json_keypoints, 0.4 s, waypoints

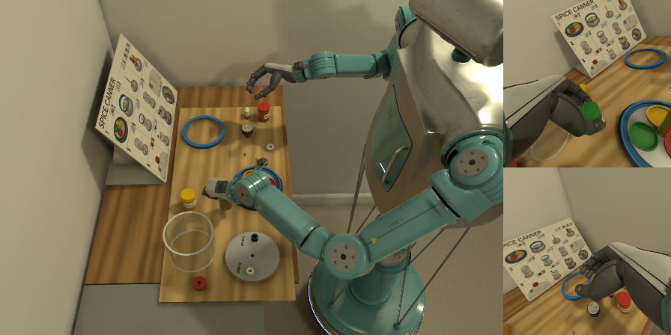R 446 -300 210, 71 41 -58, 50 -87 -1, 23, tips 15 28 124, 24 65 125, 6 66 125. L 542 1 100, -9 -33 -94, -96 27 0, 35, tips 15 -19 124, 21 -69 125, 4 -70 126. Base. Camera 478 749 1180, -1 -62 -79, -100 3 -1
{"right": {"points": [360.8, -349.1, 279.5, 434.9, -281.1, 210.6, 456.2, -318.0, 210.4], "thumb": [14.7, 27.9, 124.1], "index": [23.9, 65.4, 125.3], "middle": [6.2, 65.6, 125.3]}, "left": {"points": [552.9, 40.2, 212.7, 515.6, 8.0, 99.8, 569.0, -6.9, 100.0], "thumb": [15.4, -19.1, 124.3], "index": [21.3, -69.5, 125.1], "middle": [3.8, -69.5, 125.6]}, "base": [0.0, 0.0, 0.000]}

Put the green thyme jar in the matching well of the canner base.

{"right": {"points": [360.9, -348.6, 279.5, 435.0, -280.6, 210.6, 456.3, -317.5, 210.4], "thumb": [14.8, 27.8, 124.0], "index": [24.3, 65.7, 125.7], "middle": [5.8, 66.0, 125.0]}, "left": {"points": [487.0, -5.3, 216.1, 456.7, -39.7, 103.4, 495.2, -50.5, 103.4], "thumb": [16.4, -35.1, 121.3], "index": [20.3, -59.5, 123.1], "middle": [3.8, -63.5, 124.5]}, "base": [0.0, -0.6, 0.000]}
